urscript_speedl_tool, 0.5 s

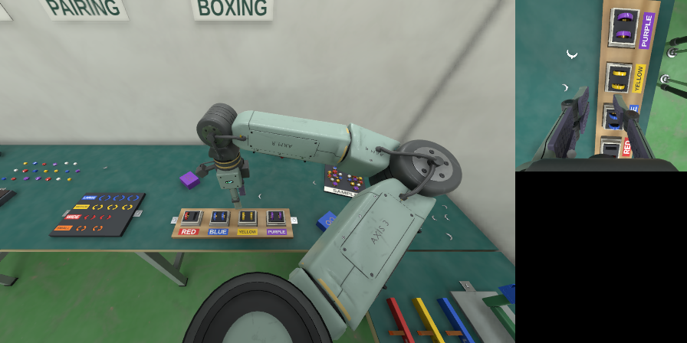R -60 424 312, 7 100 1, 6 0 -100, 37. Base. Head 0 45. Camera 505, 0 71 71, 100 0 0

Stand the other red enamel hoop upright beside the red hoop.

speedl(in_tool([0.267, -0.039, 0.015, 0.00, 0.03, -0.07]), a=5)
rq_move(176)
set_base([0.000, 0.000, 0.000])
set_head([0.00, 0.00])
